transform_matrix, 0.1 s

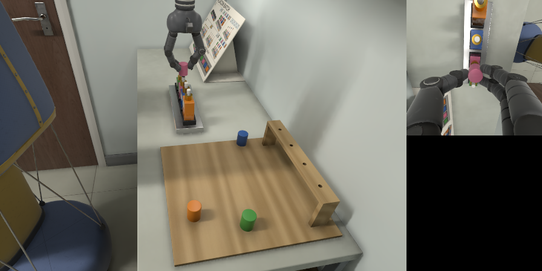R 611 269 160, -1 0 -100, -96 -28 1, 21, tips 0 -22 176, 15 21 178, -15 20 178. Base. Camera 739 -587 531, -4 78 -62, 99 9 5
matrix: 0.279 -0.960 -0.006 0.611 -0.960 -0.279 -0.003 0.269 0.001 0.007 -1.000 0.160; gripper: 0.021; thumb: 0.000 -0.022 0.176; index: 0.015 0.021 0.178; middle: -0.015 0.020 0.178
base: 0.000 0.000 0.000

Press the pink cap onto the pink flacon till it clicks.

matrix: 0.279 -0.960 -0.006 0.611 -0.960 -0.279 -0.003 0.268 0.001 0.006 -1.000 0.157; gripper: 0.006; thumb: 0.000 -0.006 0.170; index: 0.015 0.008 0.173; middle: -0.015 0.007 0.173
